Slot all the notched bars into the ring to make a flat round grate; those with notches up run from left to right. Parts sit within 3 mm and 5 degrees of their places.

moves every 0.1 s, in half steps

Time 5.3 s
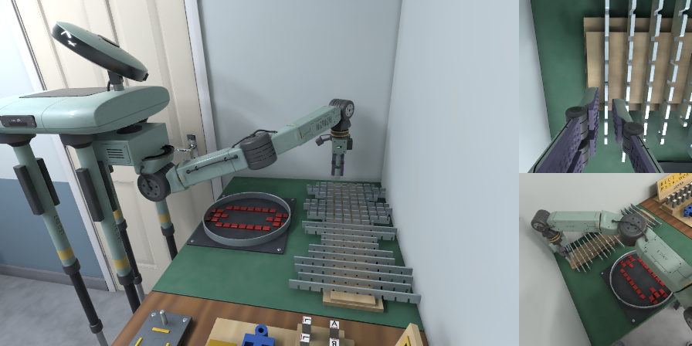C525 R572625504499600500476500403014e497579456

R540538487
R522536495
R508528499
R503518500
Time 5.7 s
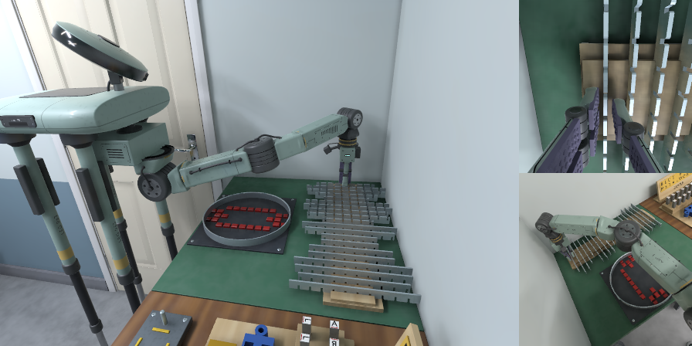C525 R578632502500600501476501403014e499584460

R501510498
R500504500
hold
hold
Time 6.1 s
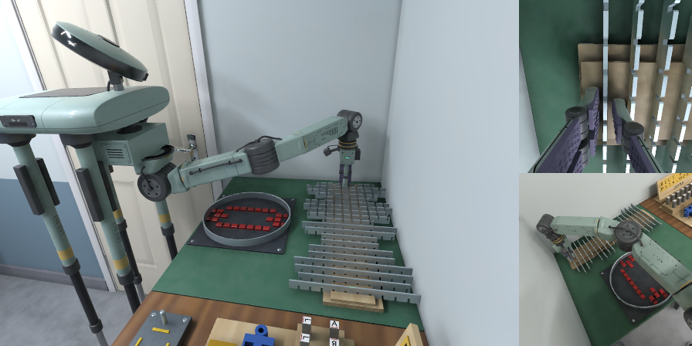C525 R578634502500600500476500403014e499584459

R500498500500500500486
R500500500
hold
hold
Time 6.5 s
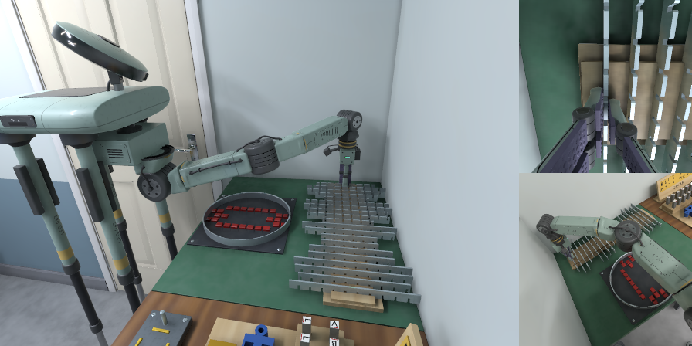C525 R578633502500600500476500403004e499584459

hold
hold
hold
hold
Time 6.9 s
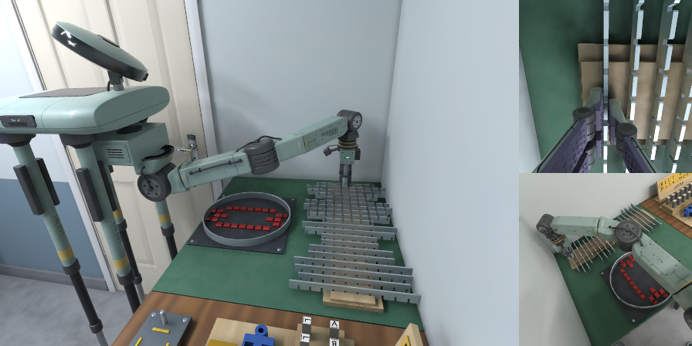C525 R578633502500600500476500403004e499584459

R500484500
R498466499
R491454495500506500500
R479454488500516500500
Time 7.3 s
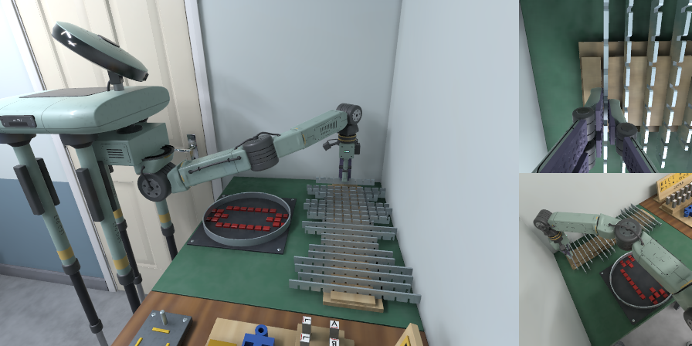C525 R577628502500600500475500403004e499581459

R453466469500532500500e475464430
R425482450500546500500
R408494438502552501500
R402498436502554501500
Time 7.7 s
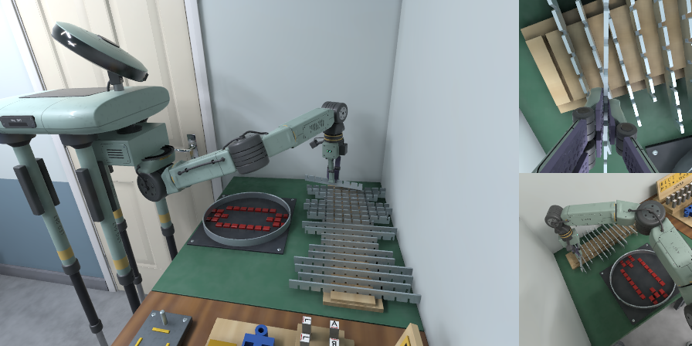C525 R560623491502600500443501418003e490574439

R399500436500554503500e438480393
R398500435500554503500e437500398
R396500434500556503500
R401502435500554503500e427500415
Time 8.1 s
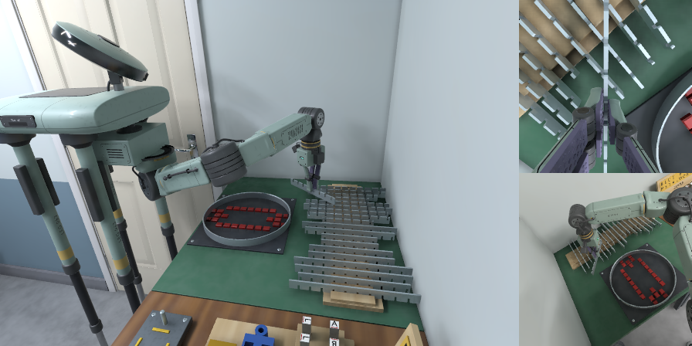C525 R538623478502600500415501447003e475571417

R401500435500554503500e426510420
R399502436500556503500
R404502437500556503500
R413500445500554503500
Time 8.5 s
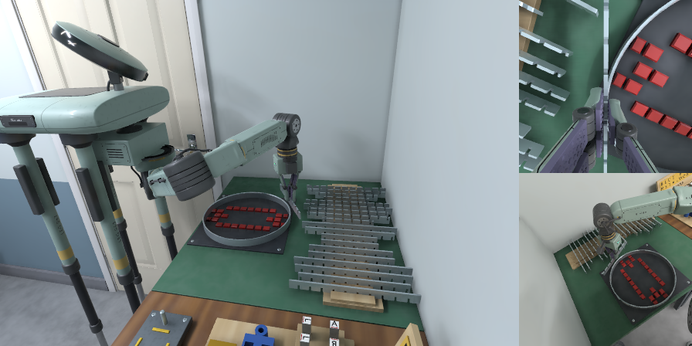C525 R520624466501600500402501480003e457571401

R426500454500554503500e431512455
R443502462502552501500e447522463
R462508473502544501500e461512478
R478512486499532502500
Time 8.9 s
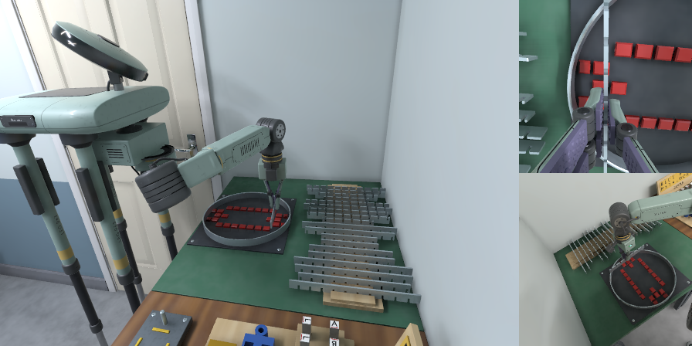C525 R507625458501600500402500520003e444572394

R490508494499516502500
hold
R500500500
hold
hold
